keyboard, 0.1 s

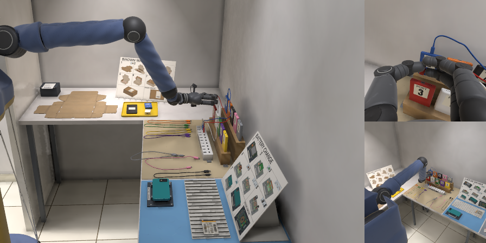R 218 798 2092, 94 8 32, 33 -9 -94, 0, tips 0 -12 159, 15 3 158, -15 11 161. Base. Camera 1012, 1 42 91, 100 -3 0

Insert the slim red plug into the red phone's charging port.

> f1 k1 e1 j1
